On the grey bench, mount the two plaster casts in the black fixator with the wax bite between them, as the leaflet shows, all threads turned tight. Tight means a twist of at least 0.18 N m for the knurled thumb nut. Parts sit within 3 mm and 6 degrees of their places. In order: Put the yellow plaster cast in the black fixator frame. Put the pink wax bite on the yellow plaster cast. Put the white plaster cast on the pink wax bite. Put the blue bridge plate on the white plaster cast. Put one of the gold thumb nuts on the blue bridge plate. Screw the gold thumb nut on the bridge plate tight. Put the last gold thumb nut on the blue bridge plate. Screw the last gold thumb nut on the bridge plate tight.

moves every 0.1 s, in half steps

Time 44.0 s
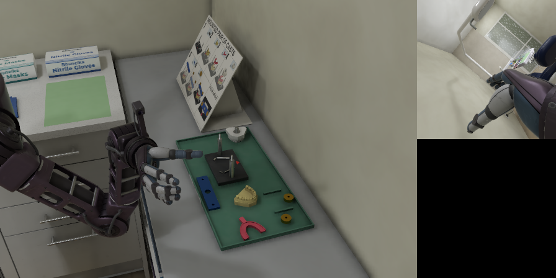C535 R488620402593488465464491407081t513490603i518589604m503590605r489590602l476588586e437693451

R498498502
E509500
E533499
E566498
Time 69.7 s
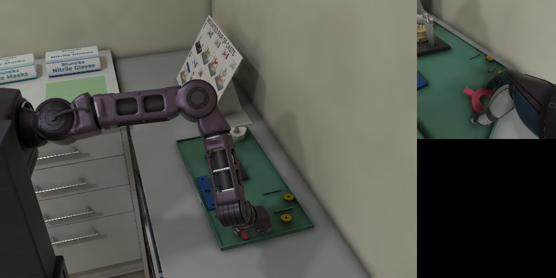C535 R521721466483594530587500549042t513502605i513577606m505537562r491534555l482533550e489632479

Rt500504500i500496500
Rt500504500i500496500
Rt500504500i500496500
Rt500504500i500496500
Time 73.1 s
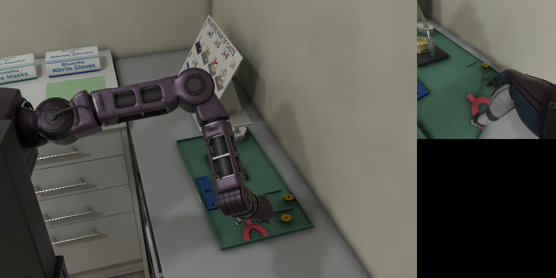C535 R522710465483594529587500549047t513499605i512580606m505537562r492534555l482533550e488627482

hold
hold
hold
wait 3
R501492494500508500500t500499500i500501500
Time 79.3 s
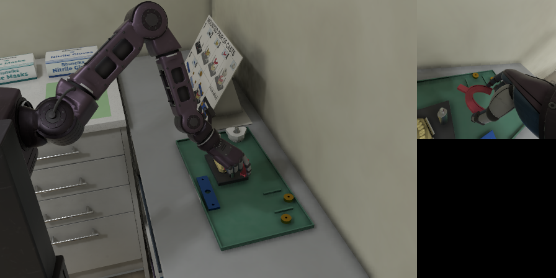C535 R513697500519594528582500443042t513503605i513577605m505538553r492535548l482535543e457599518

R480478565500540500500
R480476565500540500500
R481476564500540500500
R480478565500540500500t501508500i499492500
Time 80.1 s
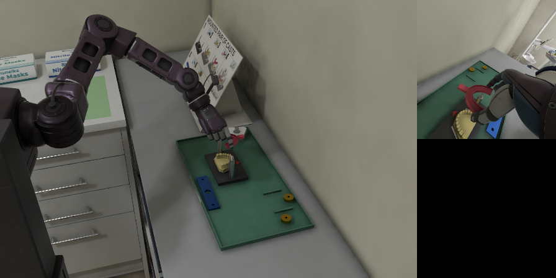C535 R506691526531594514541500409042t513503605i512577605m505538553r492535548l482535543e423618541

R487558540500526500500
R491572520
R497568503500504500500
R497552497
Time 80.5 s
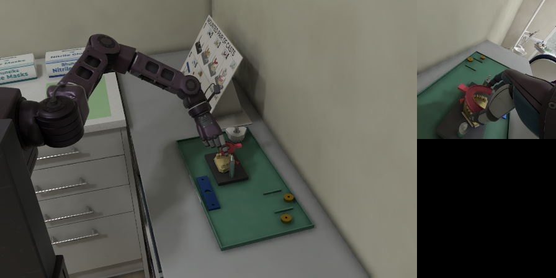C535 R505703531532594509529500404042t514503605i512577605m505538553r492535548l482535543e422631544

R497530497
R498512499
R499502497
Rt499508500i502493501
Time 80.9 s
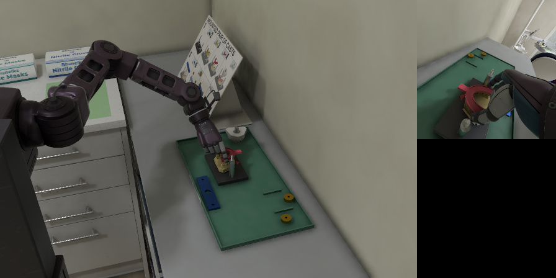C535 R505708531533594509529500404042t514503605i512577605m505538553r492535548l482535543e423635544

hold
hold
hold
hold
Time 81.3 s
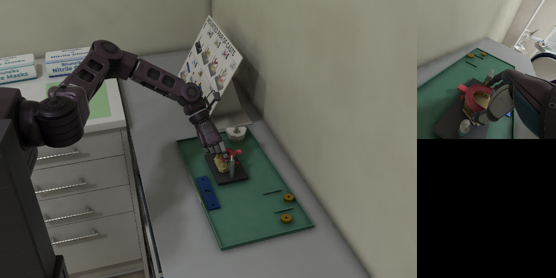C535 R505708531532594510529500404041t512504605i513577605m505538553r492535548l482535543e423634544

hold
hold
R497498497
hold
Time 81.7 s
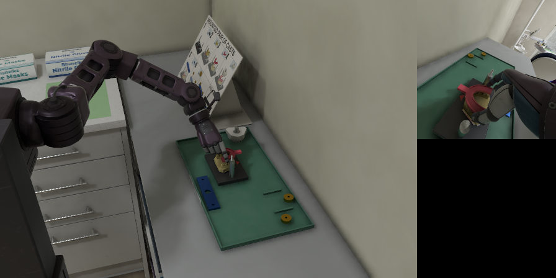C535 R505708531532594510529500404041t512504605i513577605m505538553r492535548l482535543e423634544

R497498497
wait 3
R496500498503504499500
R495502498504506500500t501507500i499492500
R495506498
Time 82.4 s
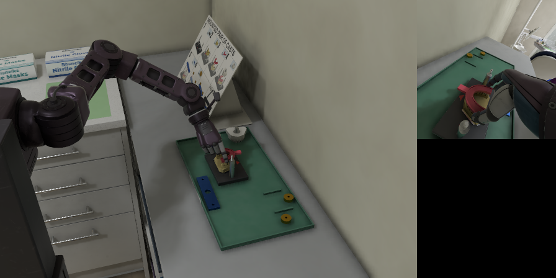C535 R504708531533594510527501404041t512504605i513577605m505538553r492535548l482535543e423634544

R496506498
R498506499
R498504499
R499504497
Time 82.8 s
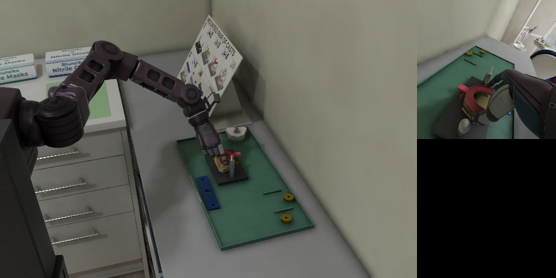C535 R504709531533594510527501404042t513503604i512577605m505538553r492535548l482535543e423635544

R499504497
R499504497
R496504498
hold
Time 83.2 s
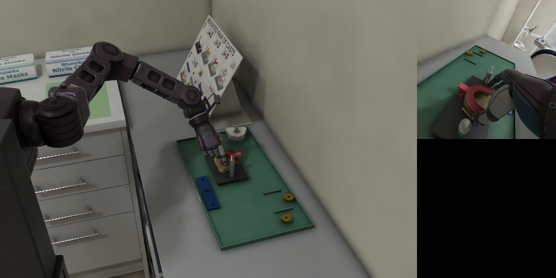C535 R504710531533594510527501404042t513503604i512577605m505538553r492535548l482535543e424636543

hold
hold
Rt500504500i501496500
Rt499500500i500499500
Rt500498500i500502500
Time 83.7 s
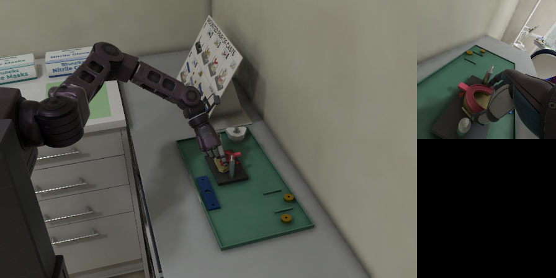C535 R504711531533594510527501404042t513503604i512577605m505538553r492535548l482535543e424636544

Rt500496500i499504500
hold
Ri500502500m500500501r500500501l500500501
Rt500499500m500499504r500499504l500500502
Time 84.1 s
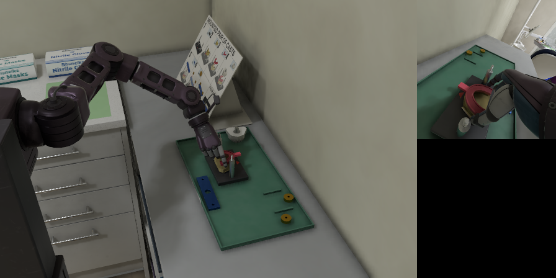C535 R504711531533594510527501404048t513499604i512581605m505538554r492535549l482535544e424636544

Rt500499500m500498506r500499503l500499503
Rm500499506
Rm500500505r500500502l501498503
Rl500498503
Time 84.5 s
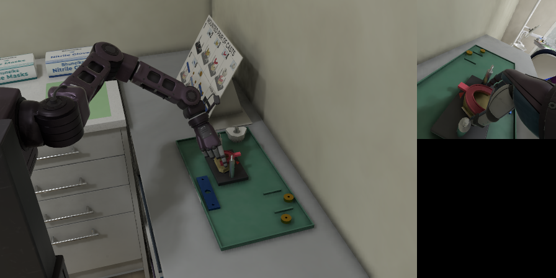C535 R504711531533594510527501404048t513498604i512581605m505536561r492534552l482533547e424636544

Rm500500502l500499503
Rr500500502
Rt500506500i501494500m500500501r500499503
hold
Ri501494500
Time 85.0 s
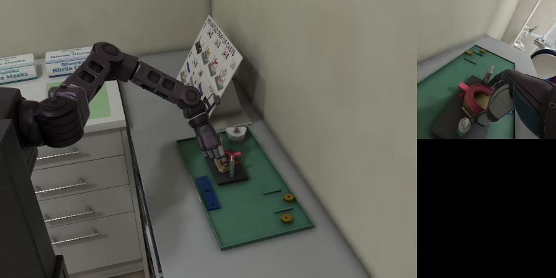C535 R504711531533594510527501404043t513502604i513577605m505536562r492533555l482533550e424636544

Rt500501500
Rt500506501i500493501m500500499r500501499
Rt500509501i500490501m500500497r500500497l501500498
hold
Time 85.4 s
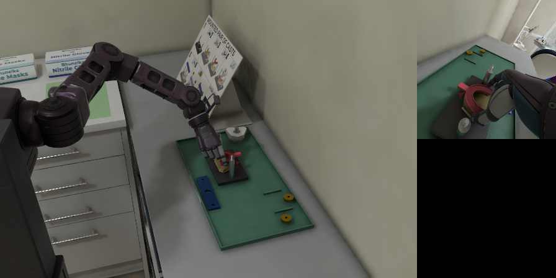C535 R504711530533594510527501404042t513502605i513576605m505537561r492534555l482533549e424636544

R500496500t500509500m500500497
R500494500m500500497r500500498l500500498
R501496498501498498500t500509500r500500498l500500498
R501498498i500490500m500500497r500500498
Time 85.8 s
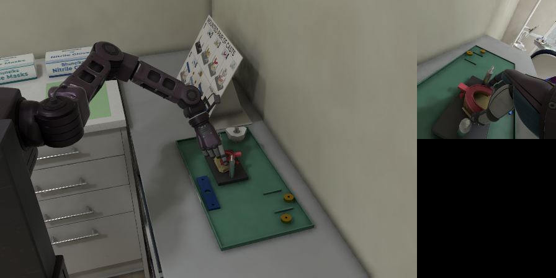C535 R504710531533594511527501404041t513503605i513576605m505537557r492533552l483533547e424636543

R499500497500498500500r500500498l500500498
hold
R498502499m500500498r499501498l500501498
hold
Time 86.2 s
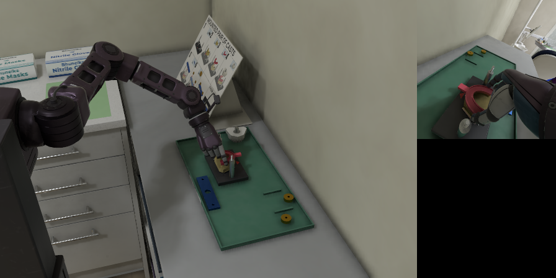C535 R504710531533594511528501404041t513502604i512575605m505537555r492533550l482533545e424636543

hold
Rm500501499r500501499l500501499
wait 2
Rt500505500i500495500
Rt501500500i500499500m500499500r500499500l500499500
Rt500498500i500502500
Rt500496500i500504500
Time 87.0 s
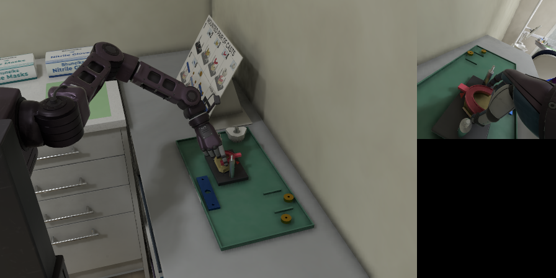C535 R504711531533594511528501404044t513501604i512577605m505537553r492534548l482534543e424636543

hold
Rt500498500i500503500m500500501r500500501l500500501
R499498497m500500504r500500502
Rm500500505r500501504l501499504
Rm500500505r500500503
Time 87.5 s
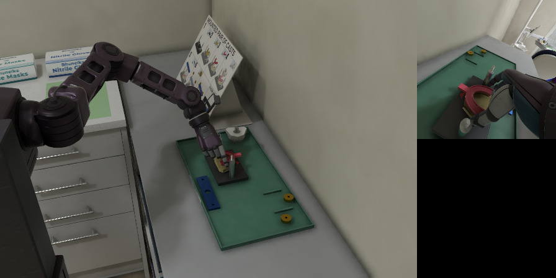C535 R505711531533594511528501404048t513498604i512581605m505536557r492534550l482533545e424636543

Ri501500500m500500505r500499503
Rr500499503
Rm500500503r500500502l500500502
hold
R498494499i500499500r500500501
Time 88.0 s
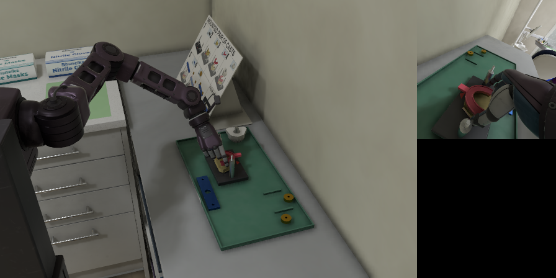C535 R505711531533594511528501404048t513498604i513581605m505536562r492533554l482532549e424636543

R498470499r500500501l500500501
R498440499t500506500i500493500
R499416506502494496500t500512500i500487500
R503414517501486494500t500512500i500487500
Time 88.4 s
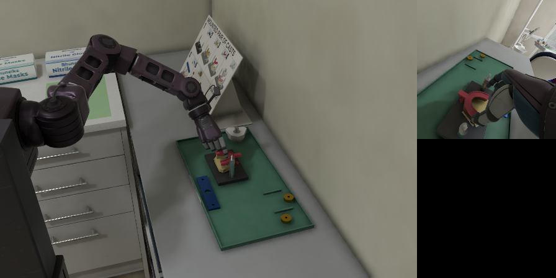C535 R505701531533594512529502404040t513503605i513574605m505536562r492533555l482532550e422629543

R509438530500476491500t500511500i500487500
R510468542500468489500t500510500i500489500
R512494547504466486500t500509500i500495500
R514504548504464486500t500508500i500495500
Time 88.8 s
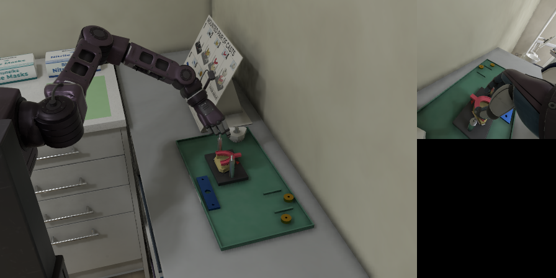C535 R507693538536592518544500410022t512514605i513561605m505536562r492533555l482532550e418624543

R512510547506464487500t500501500i500495500
R512514547506464487500t500502500i500498500
R513516545508464488500t500503499i500496499
R515518546508464488500t501500500i499500500
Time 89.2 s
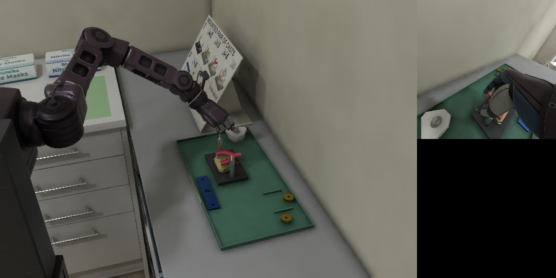C535 R510696549538587531567498426015t513519604i513557605m505536562r492533555l482532550e419625543

R515516546509464489500t500501500i499501500
R515518546511464490500
R515516546511464490500i500501500
R515516546511466490500
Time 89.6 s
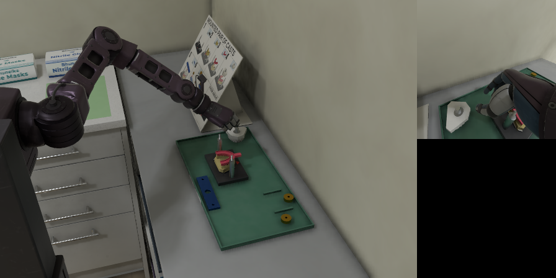C535 R513699559534582546583497444015t513520604i512558605m505536562r492533555l482532550e425624542

R512514542510468491500
R511512535510472493500
R508506526508478497500
R506504516505486498500
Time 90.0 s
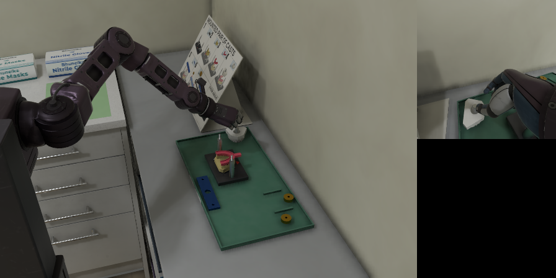C535 R515702567528578556592496460014t513520604i513558605m505536562r492533555l482532550e433624541

R502500510
hold
hold
hold
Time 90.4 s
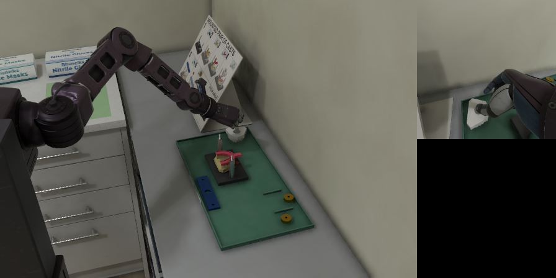C535 R516702569527577558593496463014t513520604i513558605m505536562r492533555l482532550e435624540

hold
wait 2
R503522508
R510544517
R509552515
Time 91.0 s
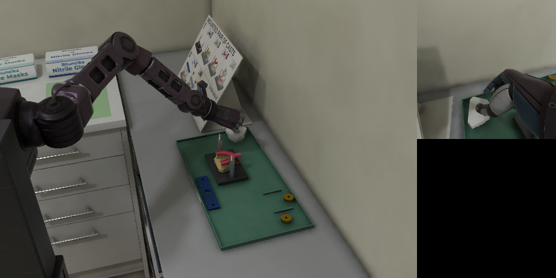C535 R517706570527577558593496463014t513520604i513558605m505536562r492533555l482532550e435630541

R504542506
R498528499
R496518498
hold
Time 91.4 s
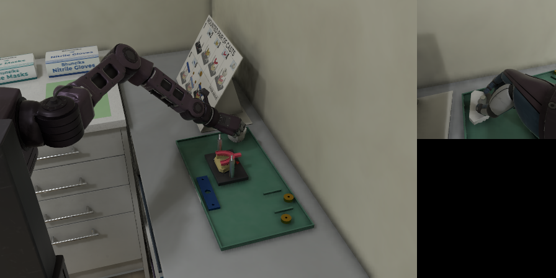C535 R517713571527577558593496463014t513520604i513558605m505536562r492533555l482532550e435637541

hold
hold
R499498497t500505500i500496500
hold
Rt500505500i500495500
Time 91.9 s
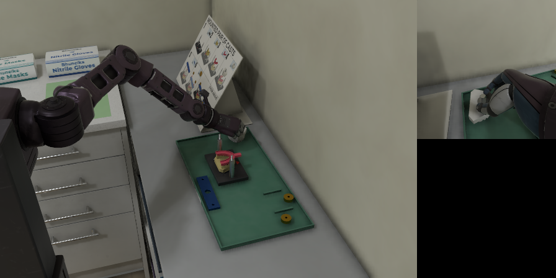C535 R517714571527577558593496463010t513523604i513556605m505536562r492533555l482532550e435638541

Rt500504500i500495500
Rt500504500i500495500
Rt500504500i501495500
Rt500504500i500499500
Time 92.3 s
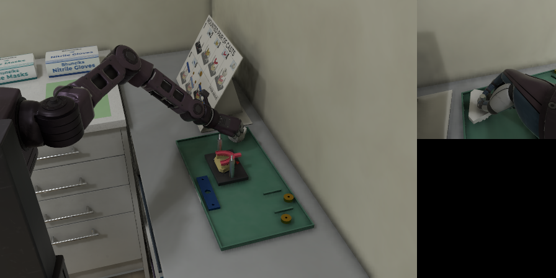C535 R517714571527577558593496463004t513527605i513552606m505536562r492533555l482532550e435638541

Rt500502499i500497499
Rt500506498i501492498m500500499r500501499
Rt501510496i502488496m500500497r500500497l501500498
Rt501511497i502488496
Ri502488496m500500497r500500498
Rt501511497m500500497r500500498l501500498
Rr500500498
Rm500500497r500500498l500500498
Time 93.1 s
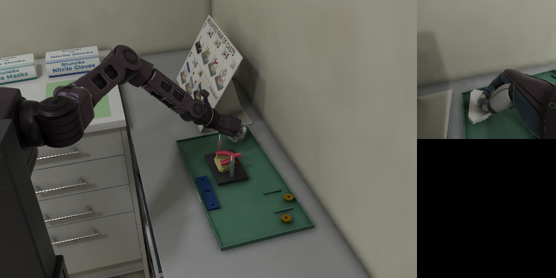C535 R517714571527577558593496463002t513529604i513550605m505537558r492534551l483532547e435638541

R498494499
R498482499m500500497r500500498l500500498e507482499
R499464497e511462496
R497442492500494500500e517432490
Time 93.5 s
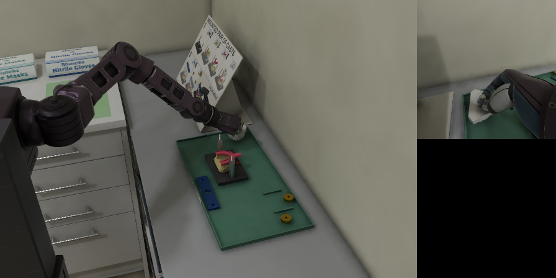C535 R517711572527577558593496463002t513529604i513550605m505537555r492533549l483532545e436634541

R496426485500486500500m500501498r499501498l500501499
R495430476500476500500
R495448467500466500500
R494464464500460500500
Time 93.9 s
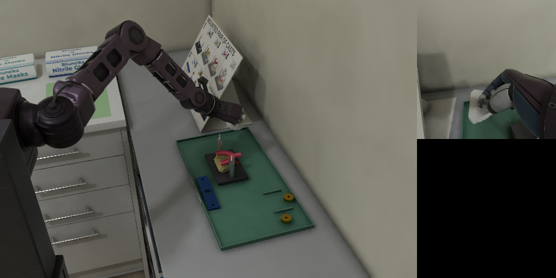C535 R517698568518577561597495477003t513529604i513550605m505538553r491534548l482533544e444616535

R494470464502458501500
R492474464502458501500t502512496r500501499l500501499
R492476464500458500500e573460425
R492478464500458500500
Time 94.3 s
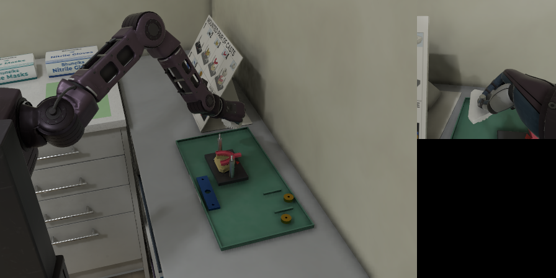C535 R515693561500577564600496505003t513529604i513550605m505538553r491535547l482534543e458606522

R494482464500458500500
R494482464500456500500
R493482466500458500500
R493480466500458500500
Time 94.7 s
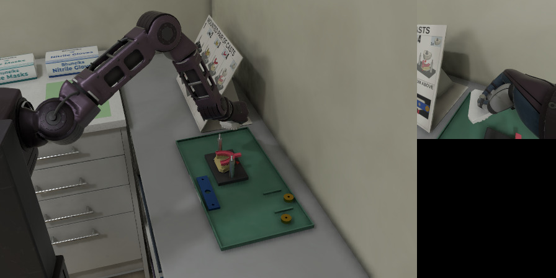C535 R514690555482577561594496534003t513529604i513550605m505538553r492535547l482534543e468601509

R492480468500458500500
R492482468500458500500e530500452
R490484467499458502500
R493482466499458502500
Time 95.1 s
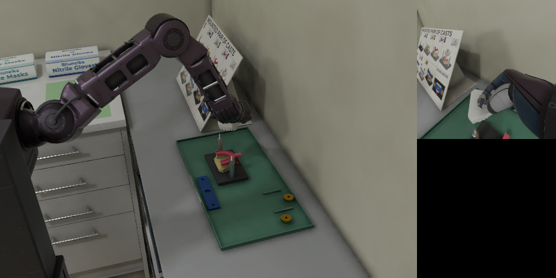C535 R512687548465577554581496558003t513529604i513550605m505538553r492535547l482534543e473600500

R490480467500456500500
R490482467500458500500
R490484467500458500500
R492486468500458500500
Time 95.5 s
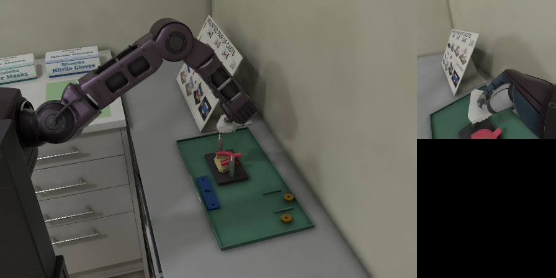C535 R510683541451577542561496579003t513529604i513550605m505538553r492535547l482534543e475602497

R491488470500458500500
R491492470500458500500e521528483
R491498470500458500500e524528471
R489516471500460500500e531542470
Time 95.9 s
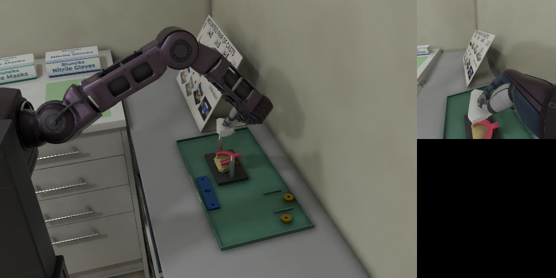C535 R509682535442577526536496593003t513529604i513550605m505538553r492535547l482534543e479606494

R490538474500462500500e533556471
R493562482500476500500e534564469
R497574492500488500500e530570472
R496564498500498500500
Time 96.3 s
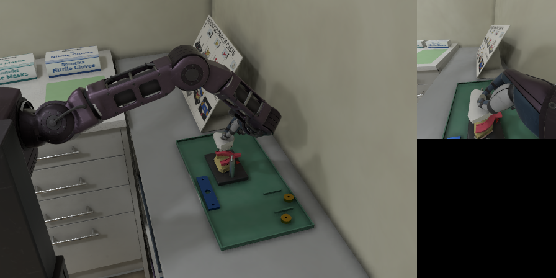C535 R508693531438577515518496598003t513529604i513550605m505538553r492535547l482534543e485617489

R498544499
R497520501
hold
hold
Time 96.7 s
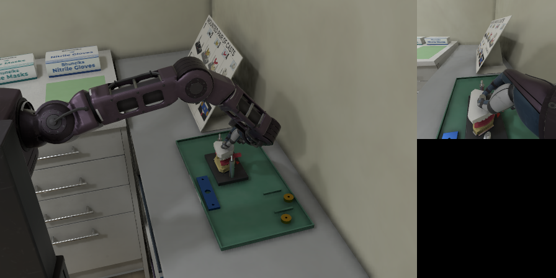C535 R508699531438577515518496598003t513529604i513550605m505538553r492535547l482534543e486622487

hold
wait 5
R496500500
hold
hold
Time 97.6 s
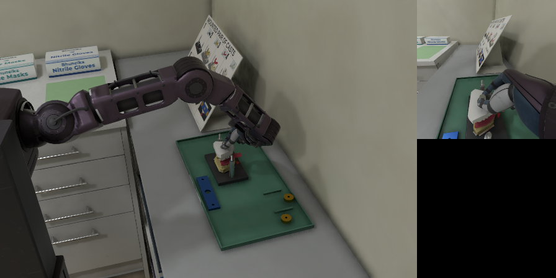C535 R507699531438577515519496598003t513529604i513550605m505538553r492535547l482534543e486622488

hold
R497498501500496500500
R498500504499494502500
R500500504499494502500
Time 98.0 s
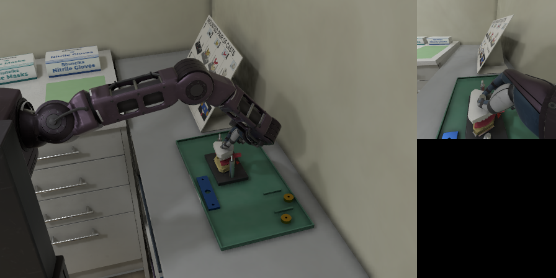C535 R508699531437576513516497599003t513529604i513550605m505538553r492535547l482534543e486623487

R501502503499496502500
R500502500
R496506498500498500500
R496504500
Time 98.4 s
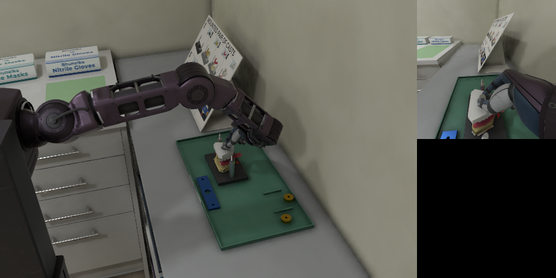C535 R508700531436576512514497599003t513529604i513550605m505538553r492535547l482534543e487626487

R496504500
R497502501
R498504499
R498504499
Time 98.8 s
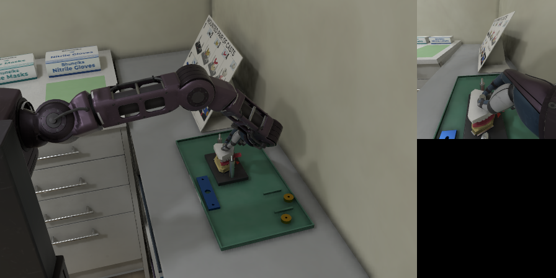C535 R508701531436576512514497599003t513529604i513550605m505538553r492535547l482534543e487627487

R496504498
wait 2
Rt502509497i501492497r500501500
Rt500503499i500497499
Rt500499500i500501500r500499500
Rt500497500i500503500r500499500
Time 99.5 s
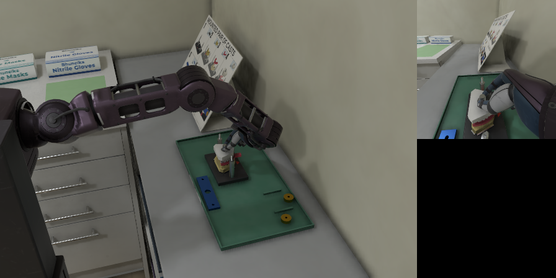C535 R508702531436576512514497599005t513527605i513551606m505538553r492535547l482534543e487628486

Rt500495500i500505500
hold
Rm500500502r500500501l500500501
Rm500500503r500499503l500499502
